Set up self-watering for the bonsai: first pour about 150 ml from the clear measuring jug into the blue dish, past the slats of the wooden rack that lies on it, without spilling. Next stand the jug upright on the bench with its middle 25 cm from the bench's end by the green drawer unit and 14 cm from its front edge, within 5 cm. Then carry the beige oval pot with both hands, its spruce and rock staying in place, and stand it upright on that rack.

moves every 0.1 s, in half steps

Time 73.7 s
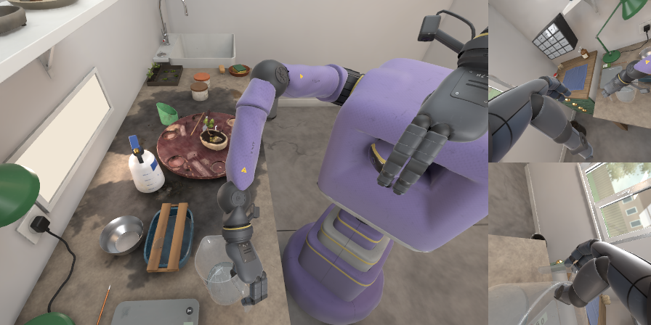C545 R500641293471590468558490419039t518513605i526567606m507567606e516565385 L553554306500600500569500573083t517511604i526408607m507408607e623552290

R534506501517482509500
R533510500515482508500
R527520500514484506500t502534489e508520479
R520530501511488506500e501530483
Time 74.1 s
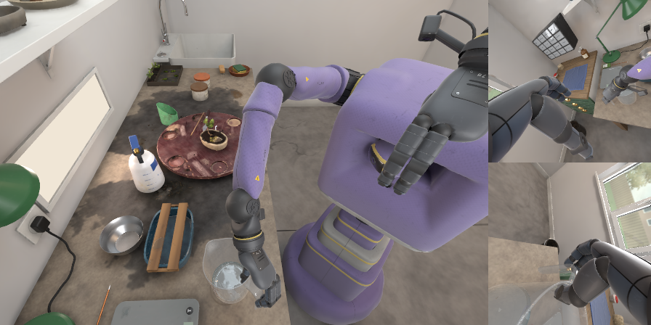C545 R506645293470592474569502428038t517513605i526567606m507567606e519566381 L553554306500600500569500573083t517511604i526408607m507408607e623552290

R510532502e495532488
R504528502e495532494
R503518503
hold
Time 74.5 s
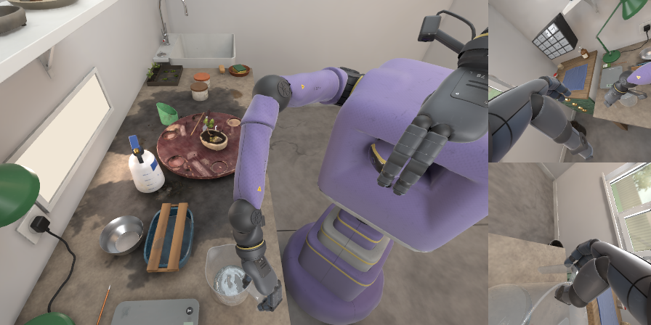C545 R507652293469592475570504429038t516513605i526567606m507567606e517572380 L553554306500600500569500573083t517511604i526408607m507408607e623552290

hold
hold
R503496503
hold
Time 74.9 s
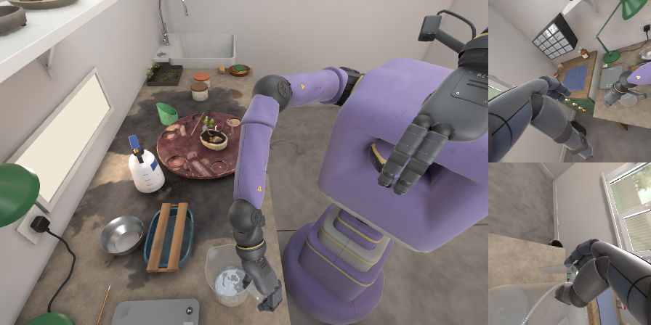C545 R507652293469592475570504429038t516513605i526567606m507567606e517572380 L553554306500600500569500573083t517511604i526408607m507408607e623552290

hold
hold
hold
hold
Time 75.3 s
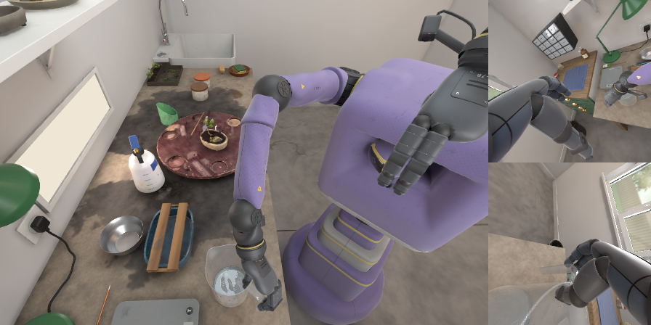C545 R507652293469592475570504429038t516513605i526567606m507567606e517572380 L553554306500600500569500573083t517511604i526408607m507408607e623552290

R503498500
R503502500
R501506501
R501506501500500503500e493522498
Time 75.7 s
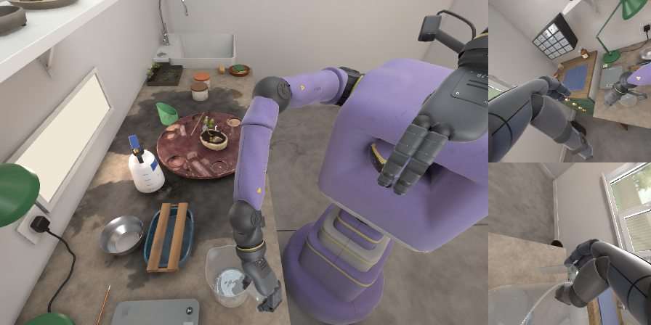C545 R507653293469592475570504429038t516513605i526567606m507567606e517573380 L553554306500600500569500573083t517511604i526408607m507408607e623552290

R501504501e494518503
R503506503
R503496503t505534489
R503494503
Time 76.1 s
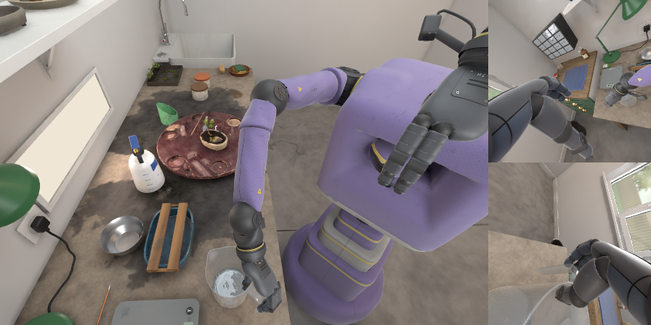C545 R507654293469592475570505429038t516513605i526567606m507567606e516575381 L553554306500600500569500573083t517511604i526408607m507408607e623552290

hold
hold
hold
hold
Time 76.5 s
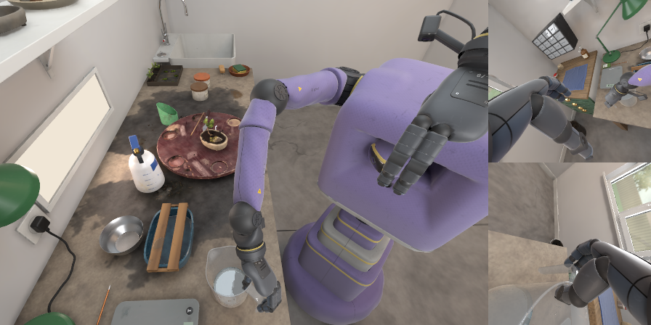C545 R507654293469592475570505429038t517513605i526567606m507567606e516575381 L553554306500600500569500573083t517511604i526408607m507408607e623552290

R503498500500500500500t504529492i500481494m500490498
Rt501513498i500492498m500496499
Rt500499500i500501500m500501500
Rt500497500i500503500m500503500
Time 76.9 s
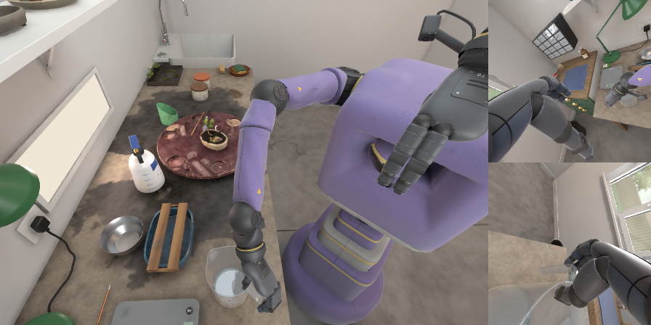C545 R507654293469592475570504429041t517512605i526568606m507568606e516575381 L553554306500600500569500573083t517511604i526408607m507408607e623552290

Rt500496500i500505500m500505500
R501496501t500486499i500514500m500513500
Rt500482499i500514500m500513500
Rt500488500i500509500
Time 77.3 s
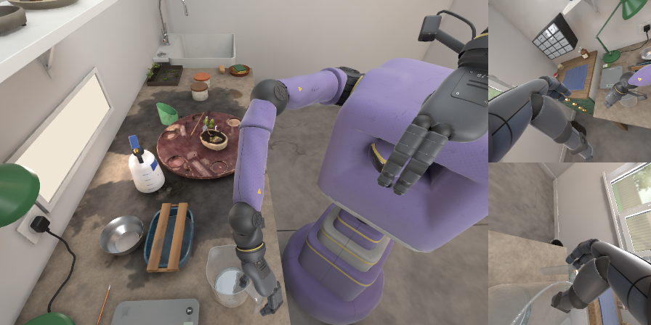C545 R507654293469592475570504429064t517499605i526580607m507580607e516575381 L553554306500600500569500573083t517511604i526408607m507408607e623552290

Rt500497500
Ri500501500
Rt500503500
hold
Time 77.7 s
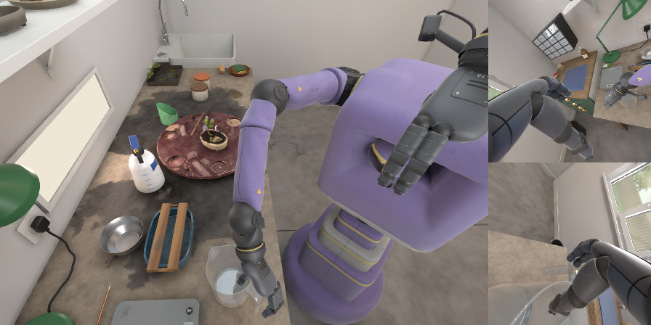C545 R507654293469592475570504429071t517496605i526583606m507583606e516575381 L553554306500600500569500573083t517511604i526408607m507408607e623552290

hold
hold
hold
hold
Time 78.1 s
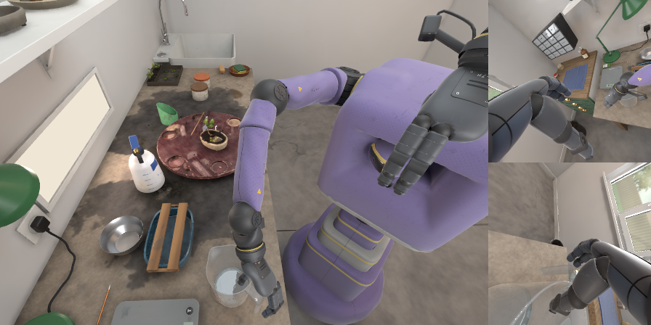C545 R507654293469592475570504429070t517497605i526583606m507583606e516575381 L553554306500600500569500573083t517511604i526408607m507408607e623552290

R501498501
R500500503
hold
hold
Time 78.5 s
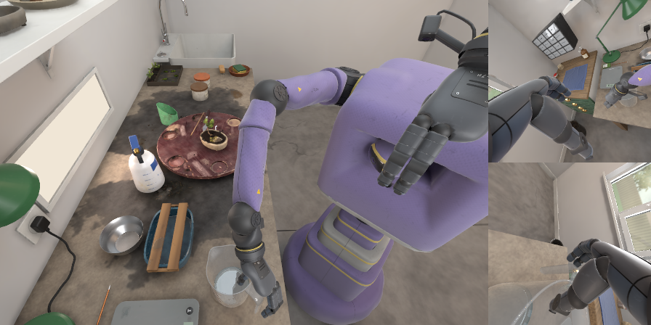C545 R507655293469592475570504429070t517497605i526583606m507583606e516575381 L553554306500600500569500573083t517511604i526408607m507408607e623552290

hold
R506476503t500496500i500505500m500505500
R510454507
R511440512497500500500
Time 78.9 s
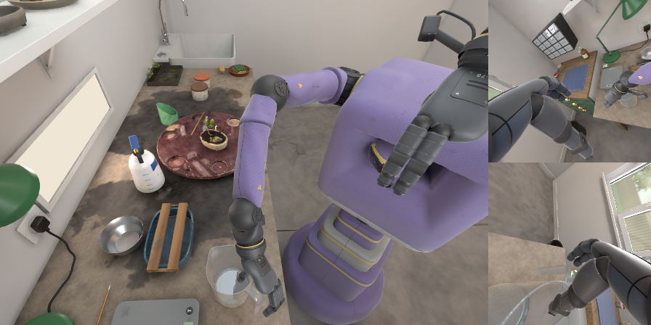C545 R507650294469592475570504429076t517494605i526586607m507586607e516571382 L553554306500600500569500573083t517511604i526408607m507408607e623552290

R509440522493500501500i500501500m500501500
R501446545483504502500
R496458569472506502500
R494466579465508500500
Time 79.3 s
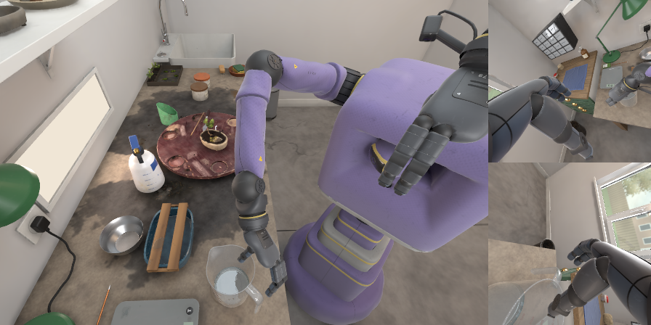C545 R507639303467587464568496427079t517493605i526588606m507588606e511563397 L553554306500600500569500573083t517511604i526408607m507408607e623552290

R494468579465508500500
R494470579466508501500
R495470578465508503500
R494472579463508501500
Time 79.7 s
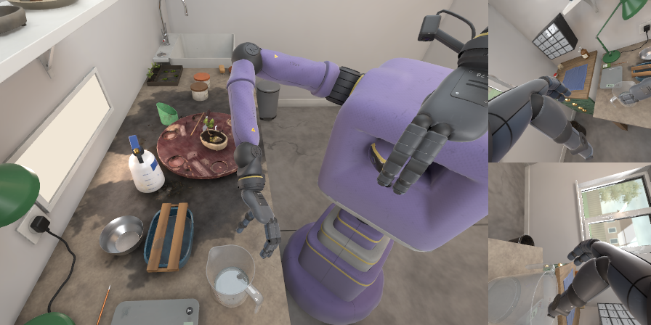C545 R506633318464576446564479426079t517493605i526588606m507588606e503570426 L553554306500600500569500573083t517511604i526408607m507408607e623552290

R494472576465508500500
R495476562473508500500
R497482544480506502500 L504498499
R500486533483504502500
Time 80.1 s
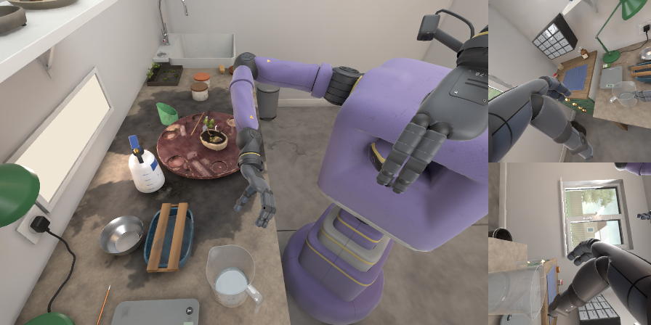C545 R504627333459560431560461430079t517493605i526588606m507588606e505586449 L553554306500600500569500573083t517511604i526408607m507408607e623552290

R497488532484504501500
R499488528489502500500
R501488521490502501500
R502488517490502501500
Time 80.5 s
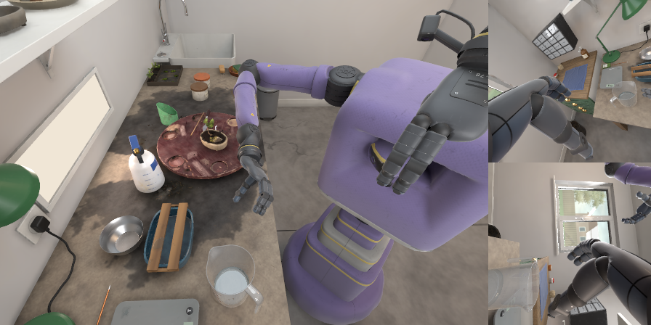C545 R503625339458553427559455433079t517493605i526588606m507588606e509596459 L553554306500600500569500573083t517511604i526408607m507408607e623552290

R502492514
hold
R503496500499500501500
hold
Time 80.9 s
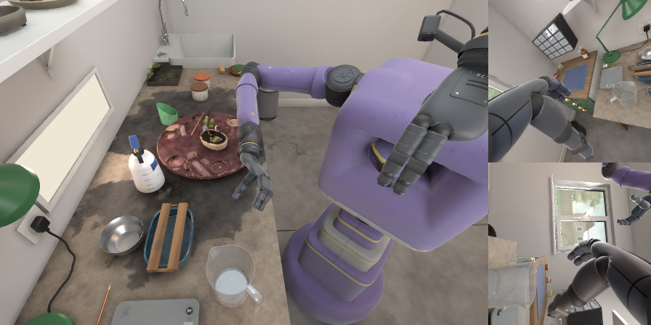C545 R503624341457551426559453434079t517493605i526588606m507588606e510598461 L553554306500600500569500573083t517511604i526408607m507408607e623552290

hold
R503496500
hold
R498502507500504497500
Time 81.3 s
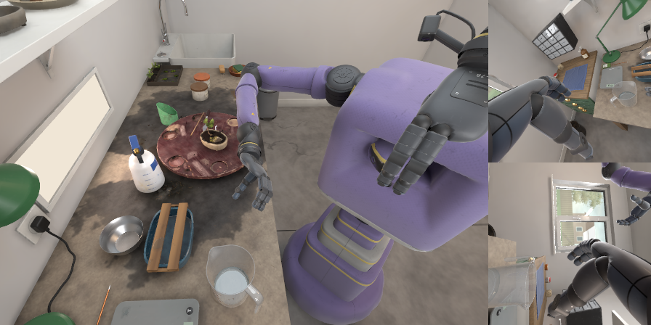C545 R503624341457551425559453434079t517493605i526588606m507588606e510599461 L553554306500600500569500573083t517511604i526408607m507408607e623552290

R492512518503508494500
R484520533505512490500
R478530547506518486500
R473540563509524483500
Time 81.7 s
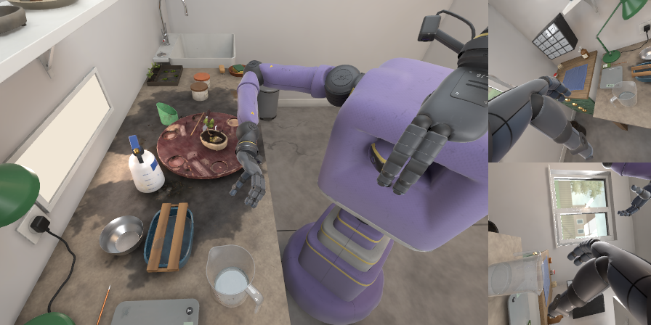C545 R499629348454557431548451427079t517493605i526588606m507588606e513598466 L553554306500600500569500573083t517511604i526408607m507408607e623552290

R470544577511528482500
R470546588511532479500
R470544601511536479500
R471542611512538481500
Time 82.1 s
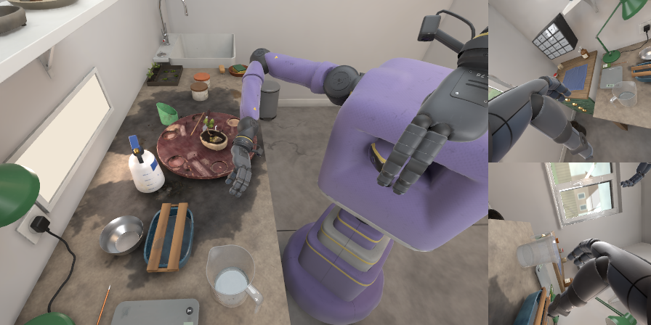C545 R491640367449569448522452415079t517493605i526588606m507588606e520589476 L553554306500600500569500573083t517511604i526408607m507408607e623552290

R477536617513538482500
R481528618516538485500
R485518617516536488500e537426520
R488508611515534489500e532418506
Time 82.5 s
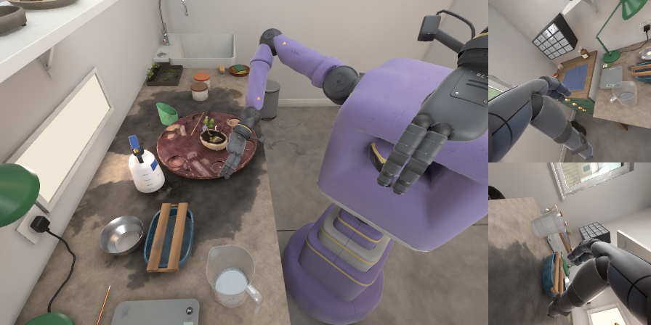C545 R486647393447580472491461408079t517493605i526588606m507588606e529574483 L553554306500600500569500573083t517511604i526408607m507408607e623552290

R493498602514532492500e527416491
R496488590513530496500e522418480
R498482578511526498500e517424474
R500480565510520499500e513432469
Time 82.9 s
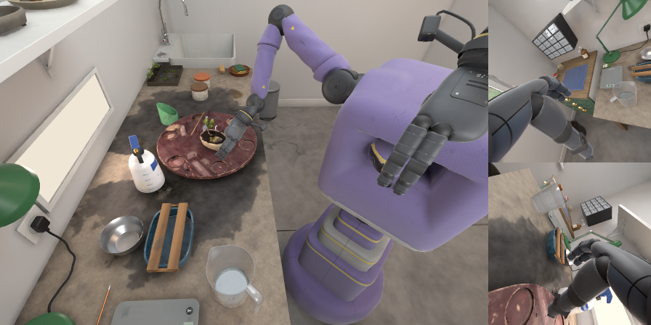C545 R484646414446584492468471410079t517493605i526588606m507588606e535556480 L553554306500600500569500573083t517511604i526408607m507408607e623552290

R502480552510516502500e508440465
R503480541510512502500e506450465
R502480531506510500500e503460468
R502484520504508502500e501470475
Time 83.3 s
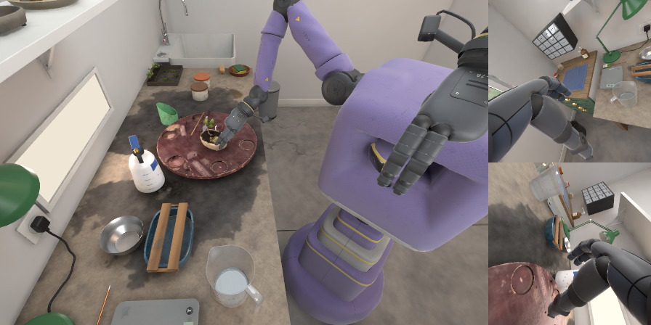C545 R484642424445584502459476412079t517493605i526588606m507588606e536544472 L553554306500600500569500573083t517511604i526408607m507408607e623552290

R502488511e499482482
R503492506
R503496503
hold
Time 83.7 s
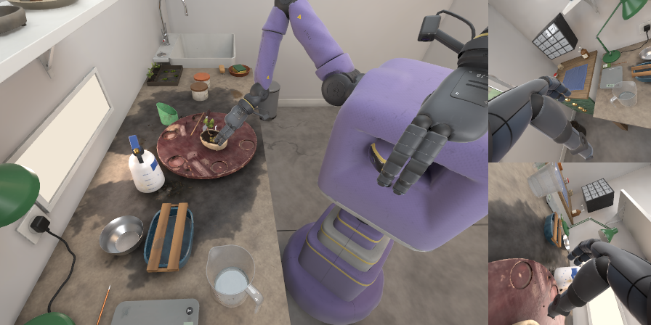C545 R484641426445583504458477412079t517493605i526588606m507588606e537542470 L553554306500600500569500573083t517511604i526408607m507408607e623552290

hold
R503496500
Rt500498500i500501500m500501500
Rt500492497i500507497m500507497
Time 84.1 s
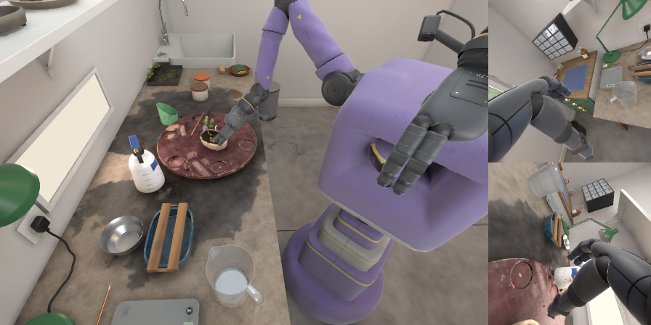C545 R484641426445583504458477412079t517493605i526588607m507588607e537542470 L553554306500600500569500573083t517511604i526408607m507408607e623552290

Rt498484492i500516492m500515493
Rt500481488i500521488m500517491
Rt499484488i500519488m500517489
Rt499490492i500512492m500512492
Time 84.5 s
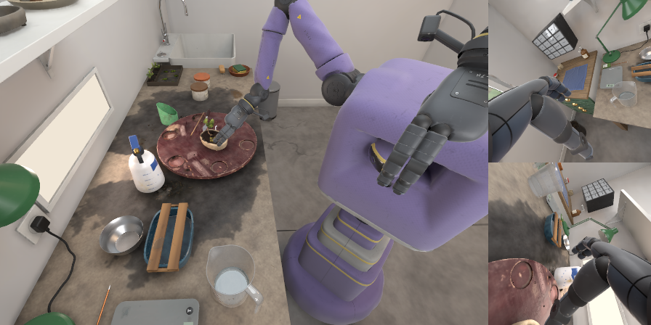C545 R484641426445583504458477412082t516474595i526607597m507607597e537542470 L553554306500600500569500573083t517511604i526408607m507408607e623552290

hold
Rt501498498
hold
Lt506497501i500498500m500498500
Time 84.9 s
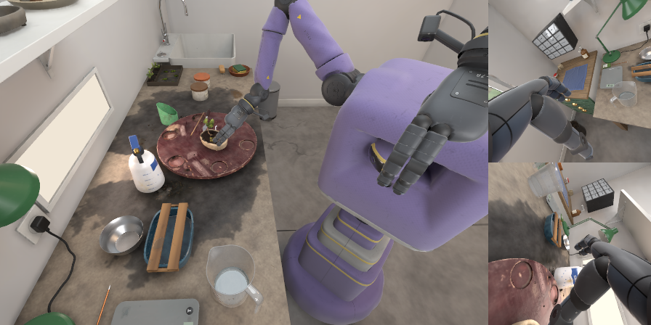C545 R484641426445583504458477412082t516469591i526613592m507613592e537542470 L553554306500600500569500573083t517511604i526408607m507408607e623552290

Lt531478501i500491497m500491497
Lt549451490i500480493m500480493
Lt544429472i500472486m500472486
Lt511423460i500475485m500475485
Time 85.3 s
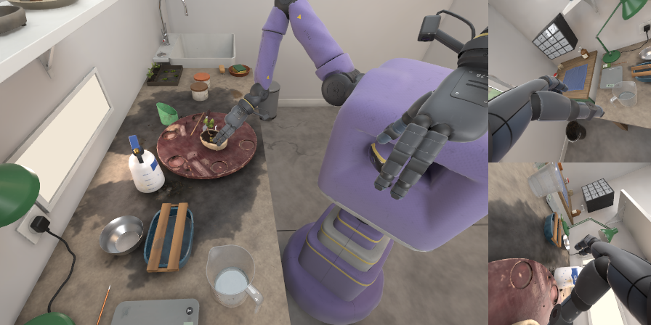C545 R484641426445583504458477412082t517469590i526613592m507613592e537542470 L553554306500600500569500573065t566470597i526389600m507389600e623552290

Lt486442467
Li500491492m500491492
Lt487489494i500494494m500494494
Lt493496499
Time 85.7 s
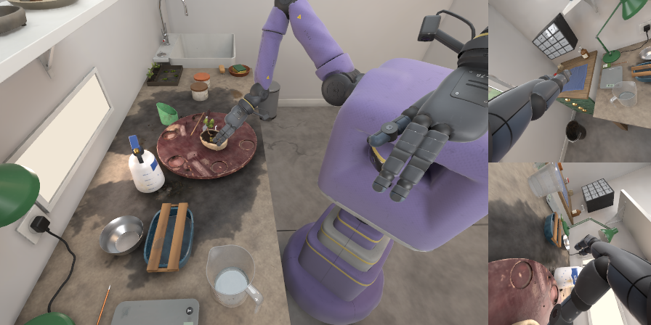C545 R484641426445583504458477412082t517469590i526613592m507613592e537542470 L553554306500600500569500573026t554413564i526372587m507372587e623552290

R500496508503502497500t500503503i500497502m500497502 Lt498499499
R495496527506506492500t500505503i500495502 Lt498499500i500499498m500499498
R490496545506508486500t500501501i500496503m500496503 Li500499498m500499498
R482494560508510482500t500503502i500497502m500498501
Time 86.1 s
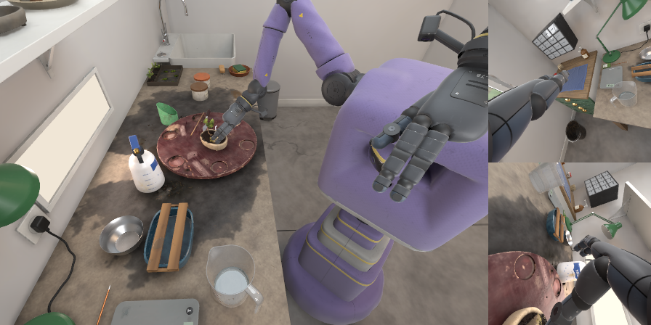C545 R483641431450586509454482413082t517472593i526610594m507610594e539540471 L553554306500600500569500573027t552412563i526370584m507370584e623552290

R479494571509512481500t500510506i500490504m500495502e524496514
R480494573511514479500t500501501i500500501m500501500e523504522 Lt500500499
R483496564509512481500t500504503i500494503m500498502e523514531
R487496550508510485500t500495497i500502500m500502500e519522532
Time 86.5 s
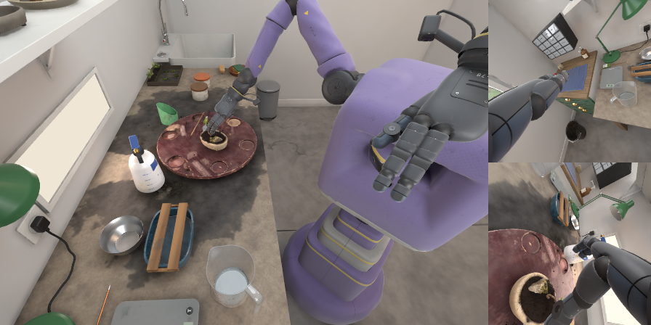C545 R478641446465592519445496417082t517476596i526607596m507607596e545542476 L553554306500600500569500573027t551412563i526369584m507369584e623552290

R493496534505506490500t500500501i500497501m500499500e512520525
R499496514502502496500t500497498i500502499m500502499e504508510 Lt500500501
R503496503t500498499e497500500
Re497500497
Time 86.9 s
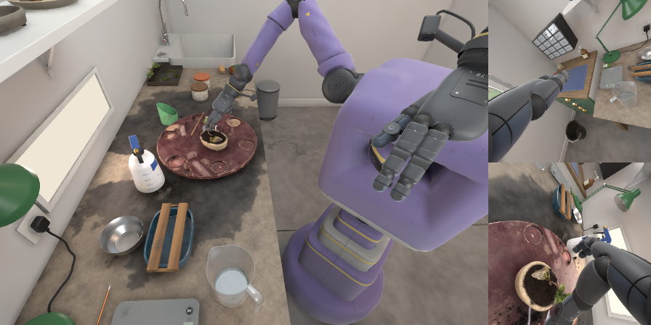C545 R477641451470593522442500418082t517475595i526606597m507606597e547544480 L553554306500600500569500573027t552412563i526369584m507369584e623552290

Re497500497
Re496500498
Re497500500
Re497502500
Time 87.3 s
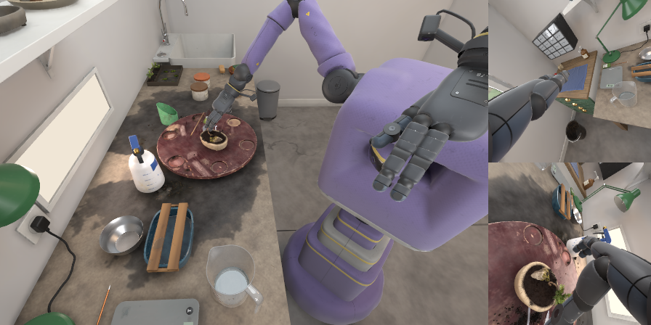C545 R477641451470593522442500418082t517473594i526608596m507608596e547544480 L553554306500600500569500573027t552412564i526369584m507369584e623552290

Re496502498
hold
hold
R501518499501502501500t500501500i500499500
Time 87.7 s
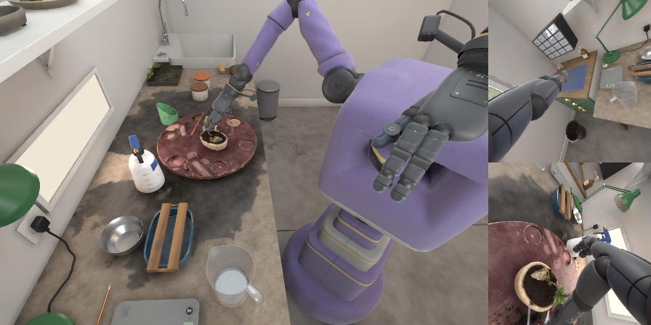C545 R477641451470593522442500418082t517473594i526608596m507608596e547544480 L553554306500600500569500573027t552412564i526369584m507369584e623552290

R499538499t500506504i500495502m500498501e444496460
R497552497500504500500t500502501i500499500m500499500e446518474
R497554500499504501500t500508505i500494503m500497502e446528477
R497550503t500514506i500489504m500495502
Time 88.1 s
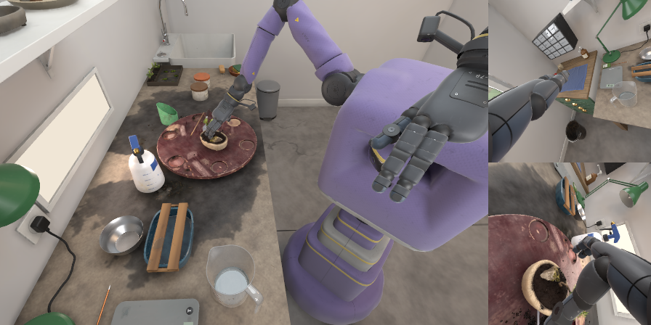C545 R476652450470593523440500420082t517477597i526605597m507605597e535546472 L553554306500600500569500573027t552412564i526369584m507369584e623552290

R496542504500502500500t501516507i500487504m500494502
R493536507t500494497i500503500m500502500
R493532507i500506499m500506499
R491528508
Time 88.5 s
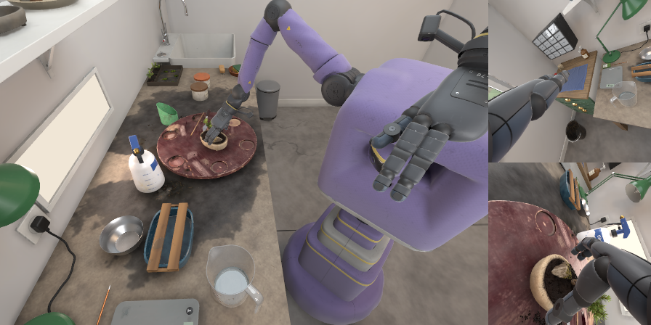C545 R474661452471593523439501420082t517481599i526603599m507603599e529553473 L553554306500600500569500573027t552412564i526369584m507369584e623552290

R493528510
R494528508
R494524505
R497512503
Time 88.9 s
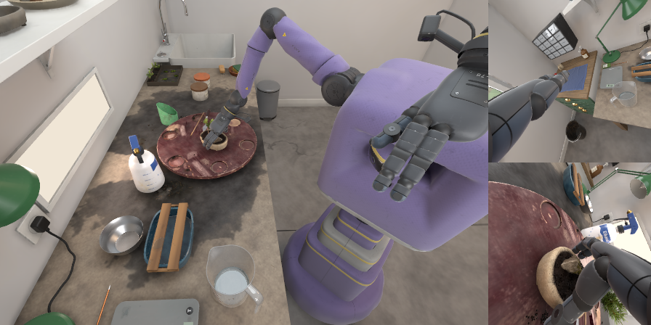C545 R472668453471593523439501421082t517476596i526605599m507605599e527559474 L553554306500600500569500573027t552412564i526369584m507369584e623552290

R501500501
hold
hold
Rt500503502i500495504m500495504 L500516511500506503500e503506492
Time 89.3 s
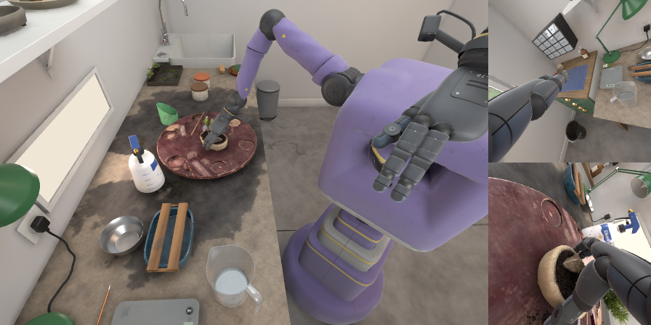C545 R472669453471593523439501420082t517476596i526605599m507605599e526560475 L553554306500600500569500573027t552412564i526369584m507369584e623552290

Rt500505503 L495540521500512506500e508512482
Ri500494504m500494504 L489562529500518506500e517512477
R503498500i500493503m500493503 L486576538500522508500e519508477
Rt500502501i500493503m500493503 L484582542500526511500e518508478
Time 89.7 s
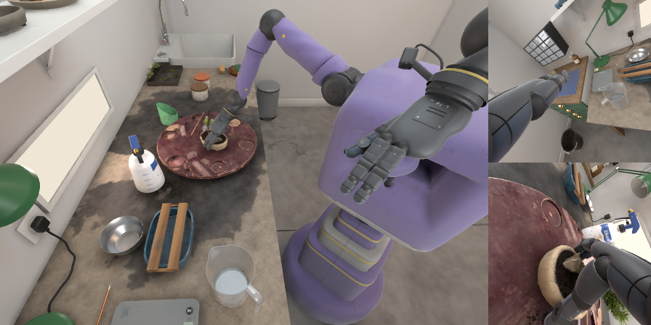C545 R471669453471593523439501420082t517480599i526598603m507598603e526560475 L550567313495600500577504563027t552412564i526369584m507369584e626554285

Rt500502501i500494503m500494503 L486588543501526510500e505526479
Rt500502502m500501500 L484590542500526508500
Rt500503502i500495502 L481590545500528508500
Rt500504502i500495501 L481590545500528511500
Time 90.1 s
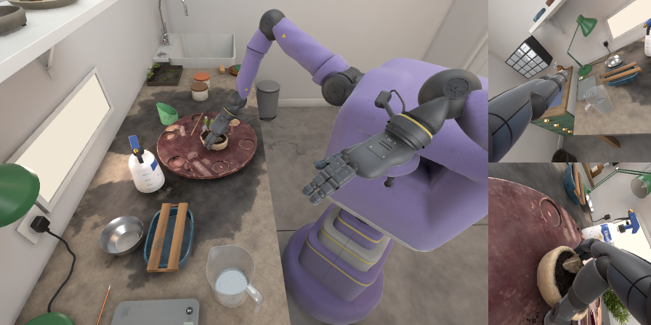C545 R471669453470593523439500420082t517482601i526595605m507595605e526560475 L546585321489599501587509548027t552412564i526369584m507369584e625563281

Rt500507503 L483590546500528511500
Rt500502501 L483590543500526511500e485560492
L483590543498526510500e483556499
L483590543500526508500e483558502
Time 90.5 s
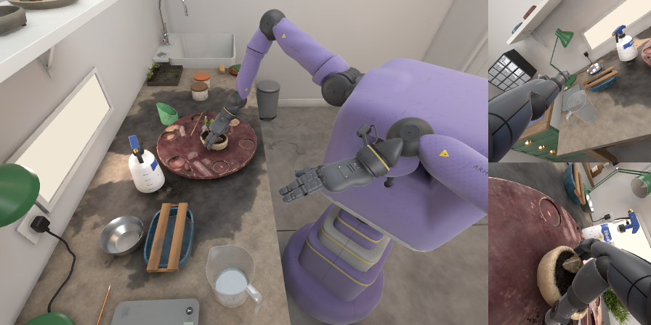C545 R472669453471593523439501420082t516485602i526594605m507595605e526560475 L540607332481598504595517527027t552412564i526369584m507369584e622576279

L483590543501528510500e483568505
Rt500514504i500492502m500496501 L483592543500528511500e484584506
Rt500527505i500482502m500491502 L483590543500526511500
Rt501538504i500474502m500486502 L483590543498526510500
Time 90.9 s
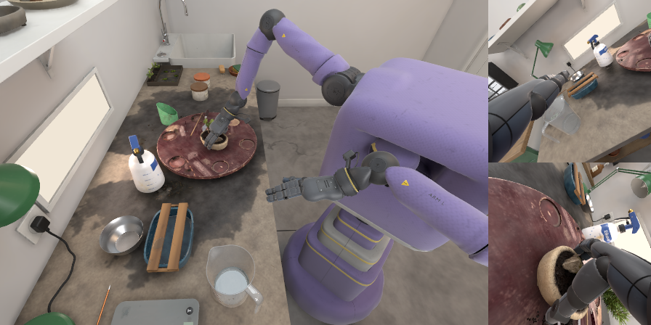C545 R472668453471593523439501420082t517487603i526593605m507593605e526560475 L536628343475596509597525507027t552412564i526369584m507369584e618592281

L483590543498528510500
Rt500534503m500486502 L484588545501528510500e489562521
Rt499533503m500487502 L485586546501526510500e489558526
L488580552498524510500e487558533
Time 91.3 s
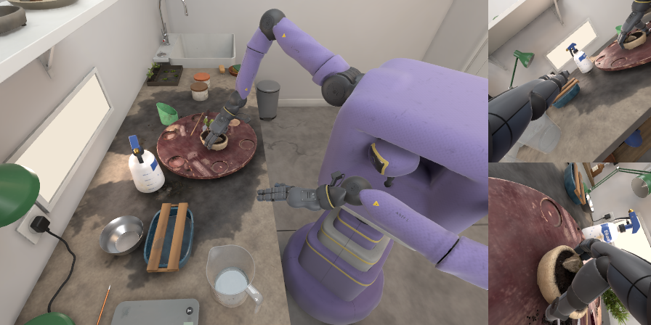C545 R472668453471593524439501421082t518489604i526593605m507593605e526560474 L531648353470594514594532486027t552412564i526369584m507369584e616606286

L492574559498524510500e490568539
L496568564500522508500e500586547
L499562566501520507500e508594556
Rt498534503 L501554572501518507500e510590561
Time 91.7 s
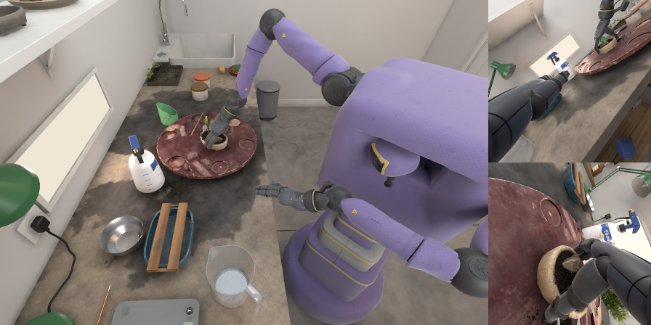C545 R472668454471593524439502421082t518488604i526593605m507593605e526559474 L530663367467592519588537471027t552412564i526369584m507369584e615624296

L506548574500516506500e509578565
L507544572500516506500e504558564
L507542572498514507500e504546564
L508542574500514506500e500536562
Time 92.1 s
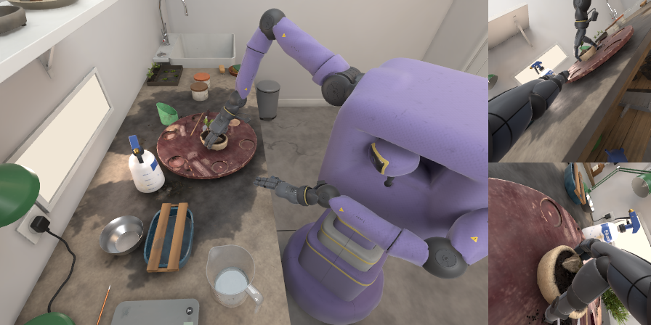C545 R472668454471593524439502421082t518488604i526593605m507593605e526559474 L530674383465591522582541461027t552412564i526369584m507369584e617638310

Rt497534502i500474501 L507538570500514506500e500528559
L506530557500512506500e502524552
L506520538500508503500e501514537
Rt496532502m501486502 L503510519
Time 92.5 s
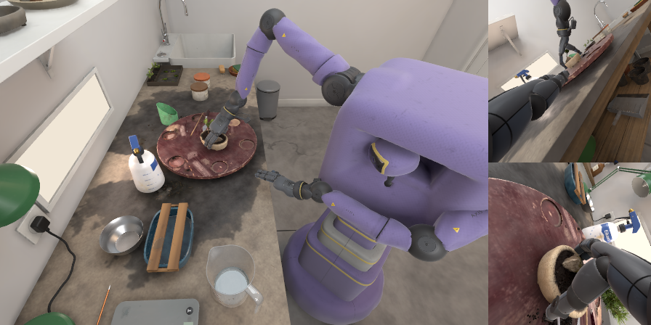C545 R472668454471593524439502421082t518490604i526594605m507594605e526559474 L531681396464590525577544453027t552412564i526369584m507369584e617643321

L503502506
Ri501472502m501485503
hold
hold
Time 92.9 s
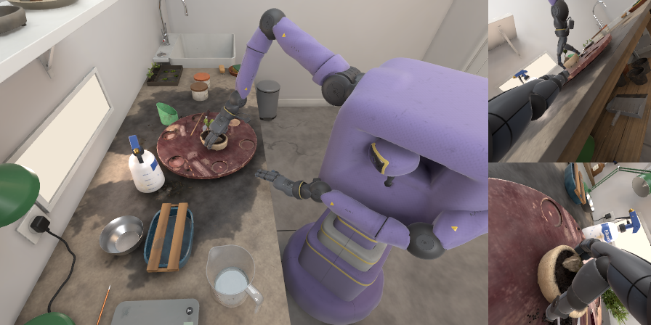C545 R472668454471593524439502421082t518490604i526594605m507595605e526559474 L531682397464590525577544453027t552412564i526369584m507369584e617643322

hold
Rt495531503i501471502m501485503 L503496500
L503494500
hold
